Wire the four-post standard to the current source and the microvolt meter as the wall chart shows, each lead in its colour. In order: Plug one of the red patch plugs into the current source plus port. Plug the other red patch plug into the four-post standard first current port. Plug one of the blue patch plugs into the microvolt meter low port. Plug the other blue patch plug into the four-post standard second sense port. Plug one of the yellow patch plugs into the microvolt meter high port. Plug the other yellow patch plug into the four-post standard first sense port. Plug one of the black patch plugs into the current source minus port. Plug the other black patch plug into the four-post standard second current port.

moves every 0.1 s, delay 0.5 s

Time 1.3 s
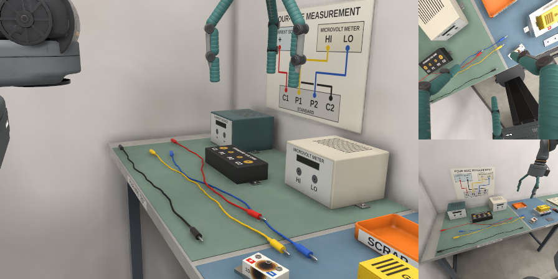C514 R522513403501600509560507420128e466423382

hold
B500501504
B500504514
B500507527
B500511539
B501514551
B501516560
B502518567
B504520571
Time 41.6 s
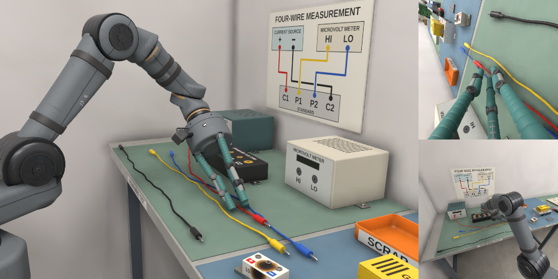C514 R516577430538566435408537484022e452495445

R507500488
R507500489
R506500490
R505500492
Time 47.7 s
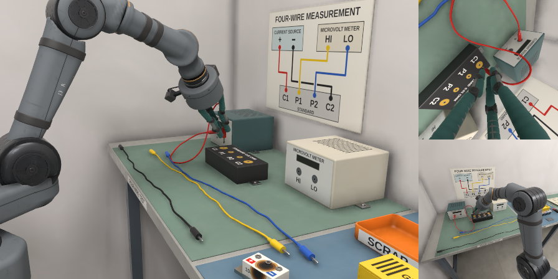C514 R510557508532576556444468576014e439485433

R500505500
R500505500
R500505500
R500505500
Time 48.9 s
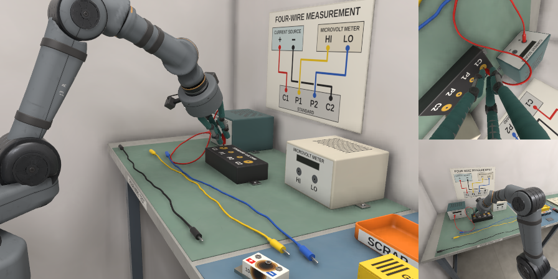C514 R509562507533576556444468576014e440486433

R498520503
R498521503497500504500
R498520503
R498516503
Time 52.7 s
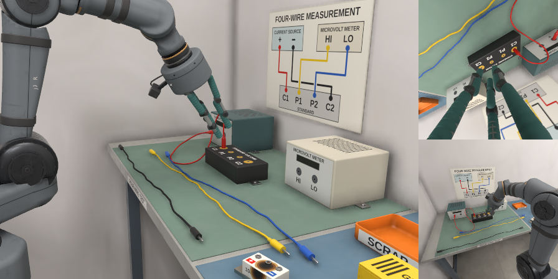C514 R507548475545583532437504577026e424480422

R519511455474496502500
R519512455474496504500
R519513454474496505500
R520513454475496507500
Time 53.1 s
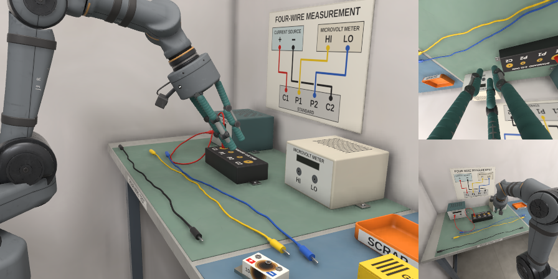C514 R514552456550587506433534566026e426481423

R520514454476496509500
R520515453476497511500
R519516454477498512500
R518517455479499513500
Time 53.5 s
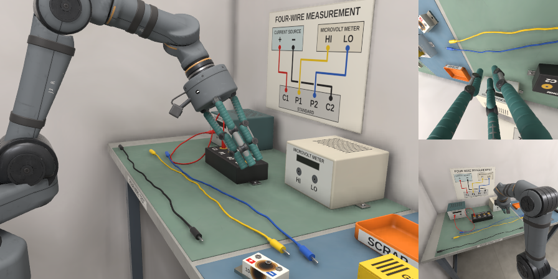C514 R523558434547584472427555541026e435483427

R517518459483500513500
R514519465487500511500
R509516475492499506500
R505511486496499502500
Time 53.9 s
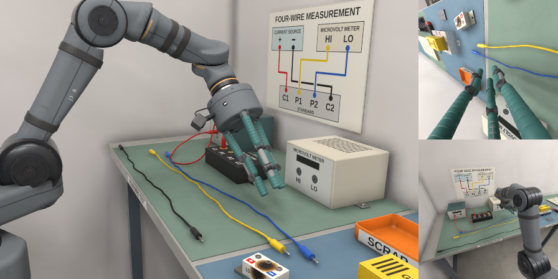C514 R531563416539577449418554519026e451489430

R501505494
R501501499500500500500
hold
hold
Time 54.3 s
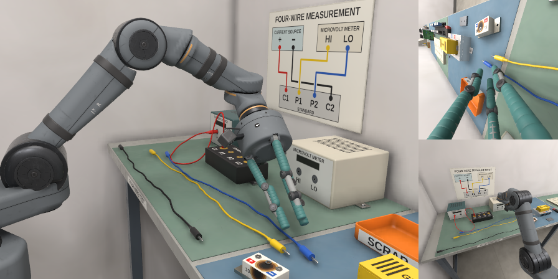C514 R538572396524566429408539505027e468499430

R500502495
R500504490500501500500
R500505489
R501505491500501500500
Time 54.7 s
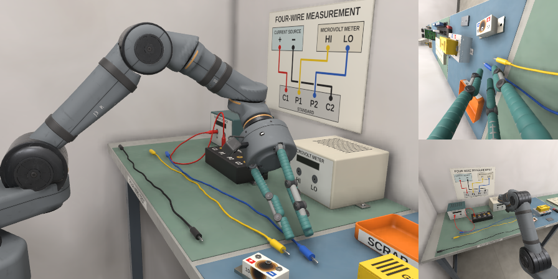C514 R539574394524565428408538504026e471501429

R501504493
R501504495500500500495
R500504498
R500503500
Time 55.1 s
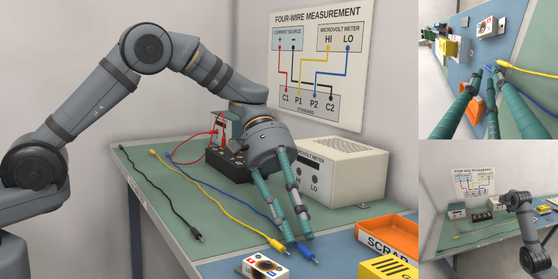C514 R539575391523565427408538505027e472501428

R500503500
R500503500500500500479
R501504500
hold
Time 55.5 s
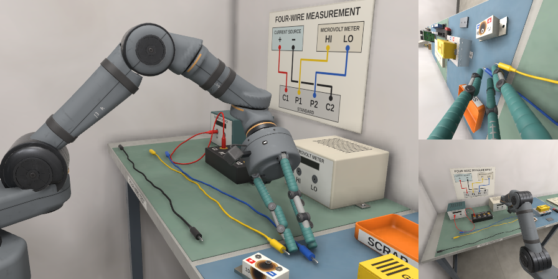C514 R540577389523565427408538505026e473501427

hold
hold
R502502500
R502500500
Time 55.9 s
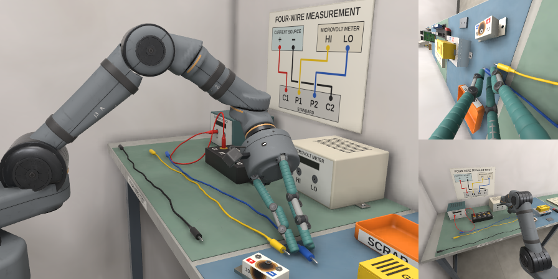C514 R539577388523564427408538505016e473501427

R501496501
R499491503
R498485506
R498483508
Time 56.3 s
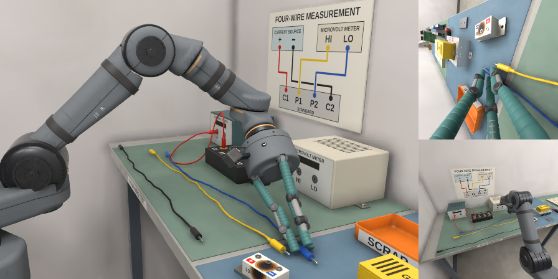C514 R539578388523564427408538505014e473502427

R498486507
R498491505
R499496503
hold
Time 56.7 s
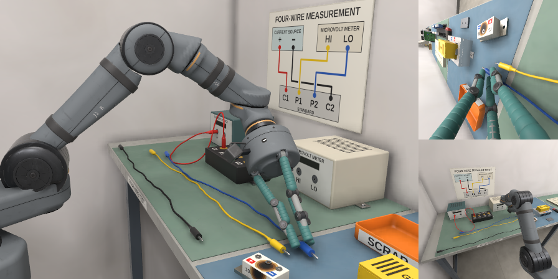C514 R539576389523565427408538505014e472501427

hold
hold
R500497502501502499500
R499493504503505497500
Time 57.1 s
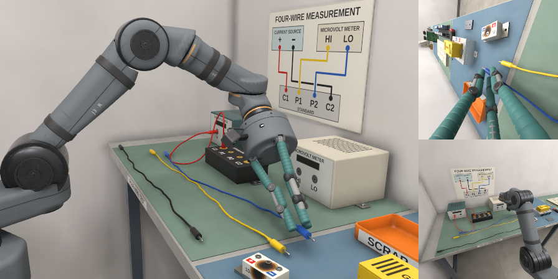C514 R539570392523565427408539505016e470499428

R498491505506510493500
R498491506509515490500
R499491507512519488500
R499491507513521486500
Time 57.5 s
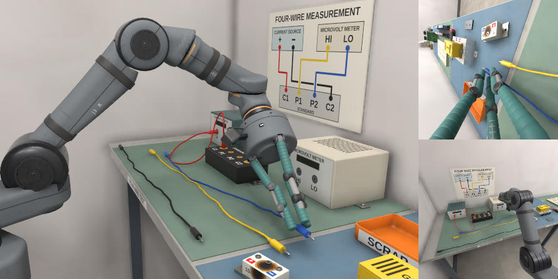C514 R538570392523565427408539505015e470499428

R498492507513522486500
R498493507513523486500
R499494507513523486500
R499494507512523487500
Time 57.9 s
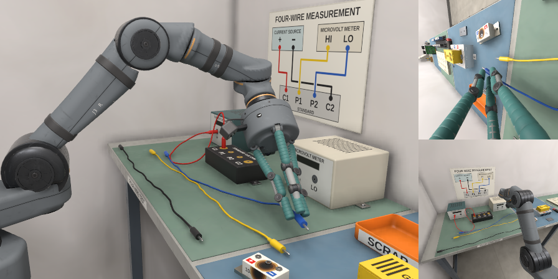C514 R538566395519569430414546522014e470499428

R498494508512524488500
R499496508513524488500
R499497507512523488500
R499496507512524489500
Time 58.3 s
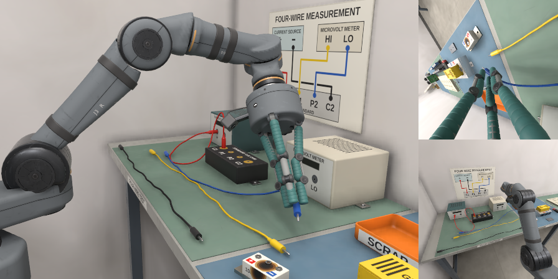C514 R537562398513579440439554558014e472499425

R499496508512524489500
R499498507512524490500
R499498508512524491500
R500498508512525491500
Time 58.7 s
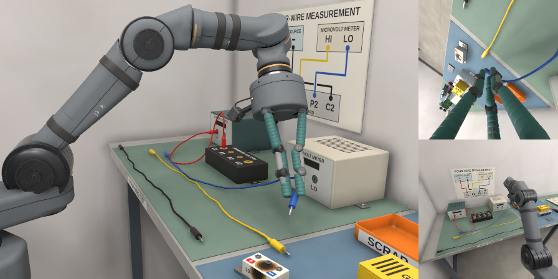C514 R537560402508588453481547586014e473499422

R500498508512525491500e495501497
R499498508512524491500
R499499508512524492500
R500499508512525493500
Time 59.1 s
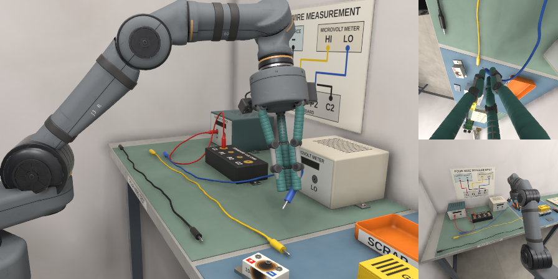C514 R536558405508594467522531593014e473498419

R500499508512525494500
R499500508512524494500
R500500508513524494500
R500500508513525494500
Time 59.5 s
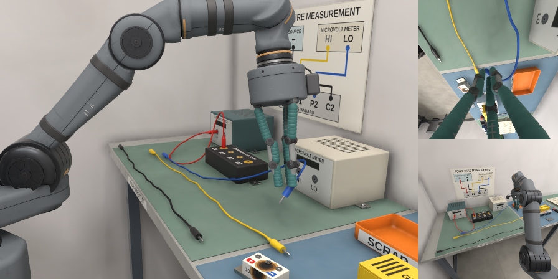C514 R536558409511598481558509581014e471498417

R500500508513525495500
R500501509513524495500
R500501508513524496500
R500501508513524496500
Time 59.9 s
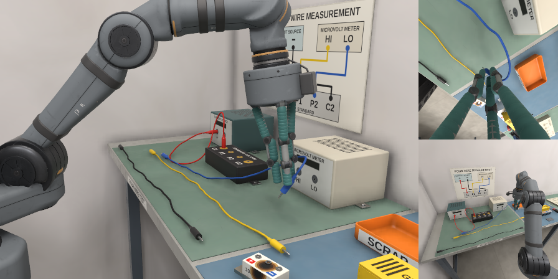C514 R536557413516599495584489553014e467497416

R501501508514524496500
R501502509514524497500
R501502509514523497500e485504500
R501503509515523497500
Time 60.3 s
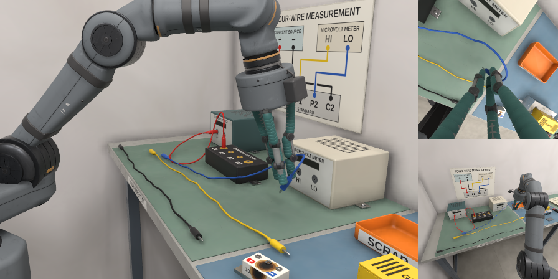C514 R536558416524597507596476514014e461497415

R501502509515523498500
R501503508515523498500
R502504509516523498500
R502503510517523498500
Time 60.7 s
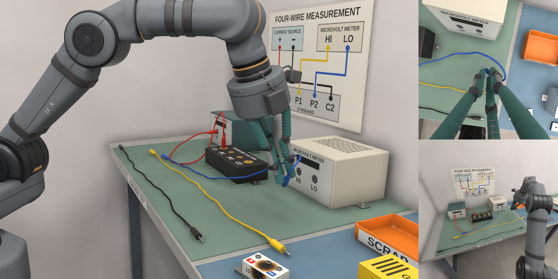C514 R536559420533593517592472473014e455497414

R503504510517523499500
R503505510517523499500
R504505510517522499500
R504505510518522499500
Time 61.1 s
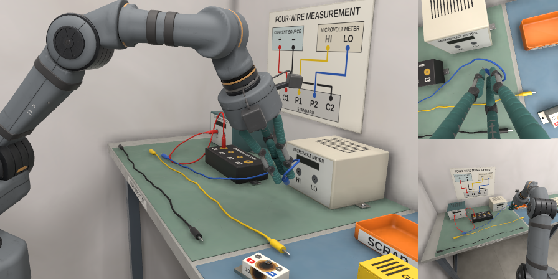C514 R537560424544586525575480437014e447498414

R506506511519522499500
R507506511519521499500
R508506511516519499500
R510506510514516499500
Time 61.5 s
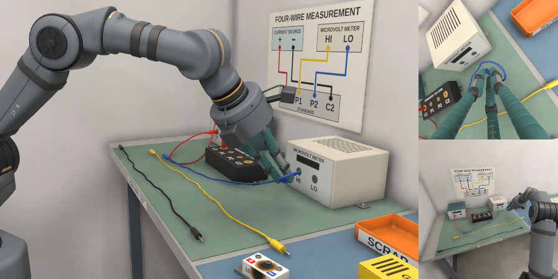C514 R538562428553579529551497414014e440498414

R510505509510510499500
R509503506506506499500
R505501503
hold
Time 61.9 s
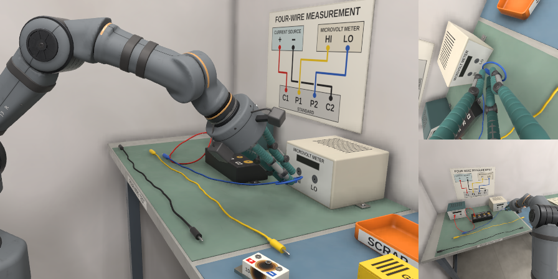C514 R541564432564570531521523405014e436499415

R500500501
hold
R499500500
R494498499500499501500e494501497
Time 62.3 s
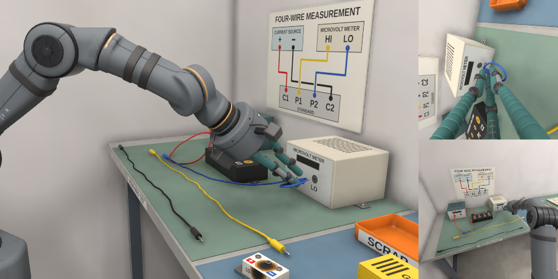C514 R545566436570565529504538408014e436501416

R487495498499498501500e490498496
R481492496496493502500e490489496
R478491494494488505500e493489494
R481491491492485507500e501491494
R485490489491484507500
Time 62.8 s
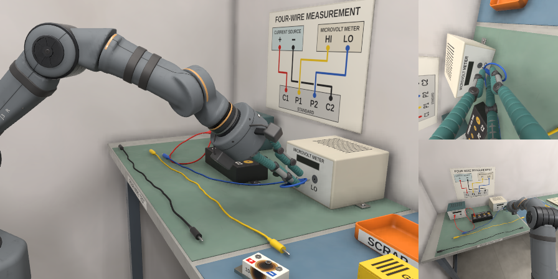C514 R545567436571564529504538408014e436501416

R489492489491483507500
R491493487492483507500
R493493486492483507500
R496493485491482507500
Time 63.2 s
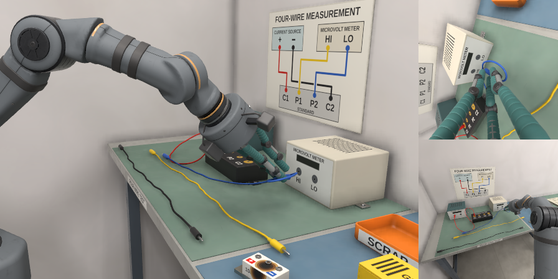C514 R537563434563570534514532406014e432499414

R498494484491482507500
R499494482491482507500
R500494480491481507500
R502495478491481508500
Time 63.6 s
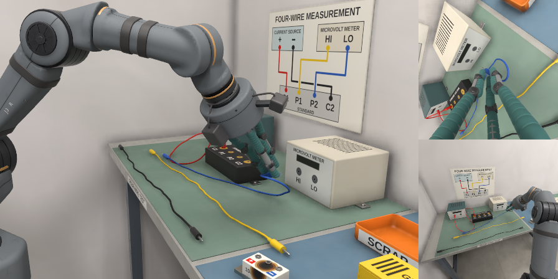C514 R532559429547580538535522409014e438497412

R504496475491482508500
R506497472492483507500
R507498472493486505500
R508499474495490504500
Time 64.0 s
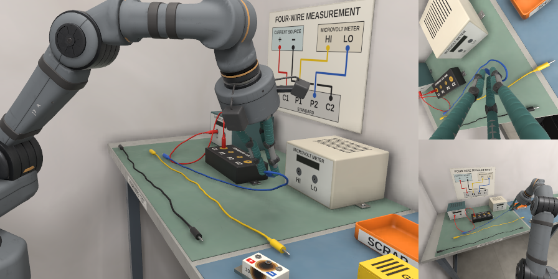C514 R531556423531588537554515417014e451497410

R507499479497494502500
R506500485499497501500
R503500493
hold
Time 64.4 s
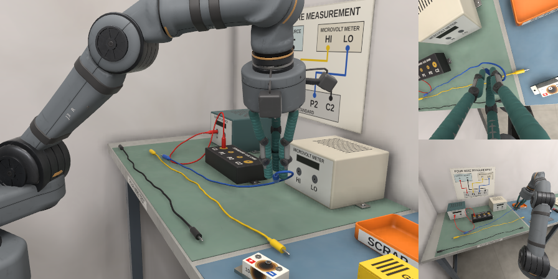C514 R532554411509595529575512435014e468498404

hold
hold
R502496497
R505492493500501499500
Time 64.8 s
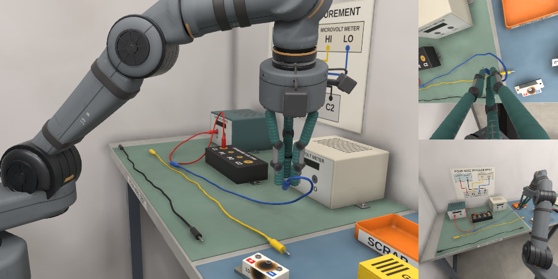C514 R535554404504597526580512441014e477500397

R510484486502504498500
R514475481504507497500
R518466478507512495500
R520462481510518493500
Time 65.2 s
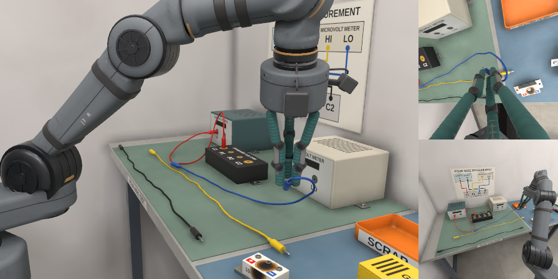C514 R535554403504597525580512441014e477500397

R516468491511519492500
R511479502510518493500e490506501
R507489510508516494500
R504496512506514495500
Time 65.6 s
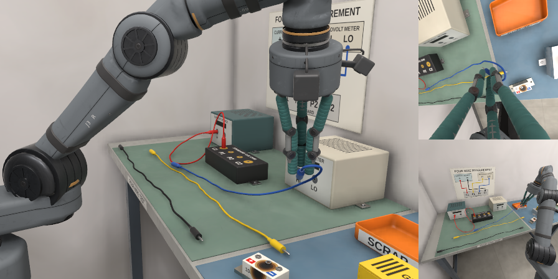C514 R540545396510596528575511435014e481499390

R502500513506513495500
R500503515506512495500
R499506517505511496500
R499508518505511496500
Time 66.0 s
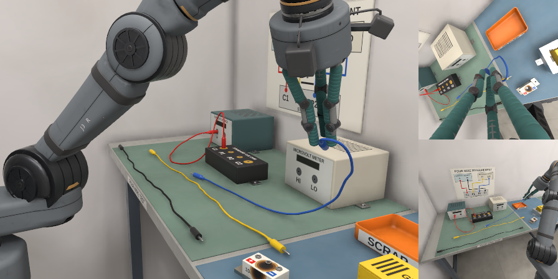C514 R546533393526589536558515420014e481500383

R498510520505511496500
R497511521504510496500
R496513521504509497500e474514516
R496515521504509497500e472510515
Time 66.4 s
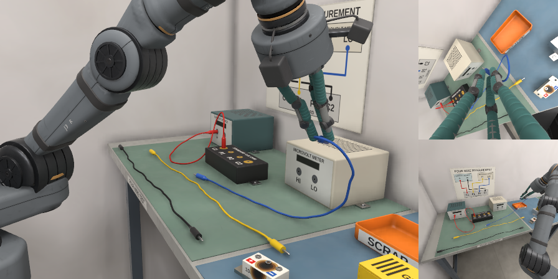C514 R547533400542582538541520411014e472504391

R497517523504509497500e470513515
R496518525504509496500
R496520525504509497500e470515511
R496522525504508497500e472512509
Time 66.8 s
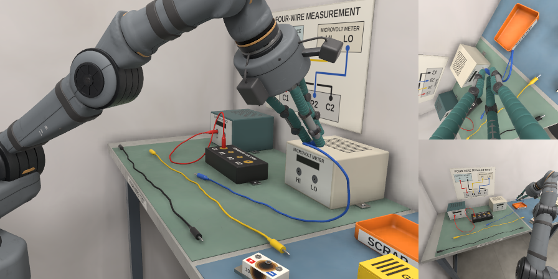C514 R547538409553576537528525407014e462511398

R497521524504507497500e477511507
R498520521503506498500e479501506
R499519520502505498500e479481509
R499523521502505498500e482482510
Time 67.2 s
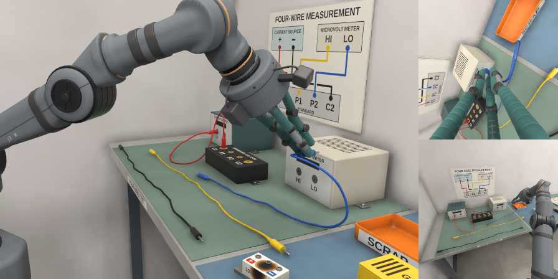C514 R545546419562571534516530406014e449518404

R500527522502505498500e487494510
R502522516502503498500e496497508
R503516510e500498506
R503507504500501500500
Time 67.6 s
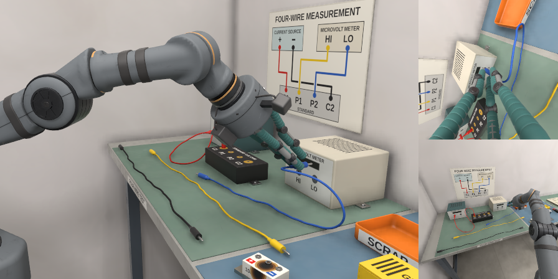C514 R544554427567567531508535407014e438522407

hold
hold
hold
hold
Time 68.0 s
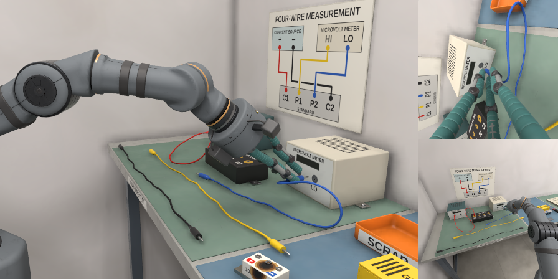C514 R545566436571564529503538408014e433517411

R500500500
R501500500
R503501501
R504501501e504497503
R504501501e503496503
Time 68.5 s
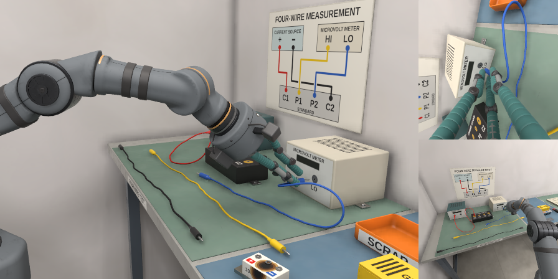C514 R545566436571564528502538408014e434517412

R504500502e503498503
R504500502e503498503
R504500501e505496503
R504500502e505498503
R505500502e505499503
